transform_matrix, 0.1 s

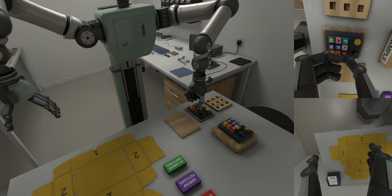R 420 -525 263, 0 0 -100, 0 100 0, 126, tips 0 -75 145, 23 74 147, 0 74 147, -23 74 147. L 483 159 62, 1 0 -100, 100 2 1, 0, tips 0 2 147, 23 -11 108, 0 -11 108, -23 -11 108. Base. Camera 998 -339 603, -76 33 -56, 46 88 -10
right matrix: -1.000 -0.001 0.001 0.420 -0.001 1.000 0.001 -0.525 -0.001 0.001 -1.000 0.263; gripper: 0.126; thumb: 0.000 -0.075 0.145; index: 0.023 0.074 0.147; middle: 0.000 0.074 0.147; ring: -0.023 0.074 0.147
left matrix: -0.016 1.000 0.005 0.483 1.000 0.016 -0.004 0.159 -0.004 0.005 -1.000 0.062; gripper: 0.000; thumb: 0.000 0.002 0.147; index: 0.023 -0.011 0.108; middle: 0.000 -0.011 0.108; ring: -0.023 -0.011 0.108
base: 0.000 0.000 0.000

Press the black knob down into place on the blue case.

right matrix: -1.000 -0.001 0.001 0.420 -0.001 1.000 0.000 -0.525 -0.001 0.000 -1.000 0.263
left matrix: -0.017 1.000 0.003 0.440 1.000 0.017 -0.004 0.155 -0.004 0.003 -1.000 0.063; thumb: 0.000 0.000 0.145; index: 0.023 -0.011 0.109; middle: 0.000 -0.012 0.108
